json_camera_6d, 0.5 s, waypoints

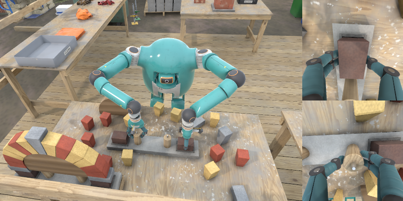R -82 207 1158, 2 73 68, -99 -8 11, 35, tips 0 -26 144, 12 26 146, -12 26 146. L 201 247 1139, 5 74 68, -15 67 -72, 51, tips 0 34 145, 12 -34 146, -12 -34 146. Base. Camera 1795, -4 -73 -68
{"right": {"position": [-0.082, 0.207, 1.158], "rotation": [-0.136, 0.675, -0.726, -0.990, -0.078, 0.113], "gripper": 0.035, "thumb": [0.000, -0.026, 0.144], "index": [0.012, 0.026, 0.146], "middle": [-0.012, 0.026, 0.146]}, "left": {"position": [0.201, 0.247, 1.139], "rotation": [0.987, 0.068, -0.145, -0.153, 0.675, -0.722], "gripper": 0.051, "thumb": [0.000, 0.034, 0.145], "index": [0.012, -0.034, 0.146], "middle": [-0.012, -0.034, 0.146]}, "base": [0.000, 0.000, 0.000]}

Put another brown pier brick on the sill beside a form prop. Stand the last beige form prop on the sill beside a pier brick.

{"right": {"position": [-0.081, 0.211, 1.163], "rotation": [-0.136, 0.673, -0.727, -0.991, -0.078, 0.113], "gripper": 0.032, "thumb": [0.000, -0.027, 0.144], "index": [0.012, 0.026, 0.146], "middle": [-0.012, 0.026, 0.146]}, "left": {"position": [0.201, 0.245, 1.138], "rotation": [0.987, 0.067, -0.146, -0.153, 0.677, -0.720], "gripper": 0.038, "thumb": [0.000, 0.034, 0.145], "index": [0.012, -0.034, 0.146], "middle": [-0.012, -0.034, 0.146]}, "base": [0.000, 0.000, 0.000]}
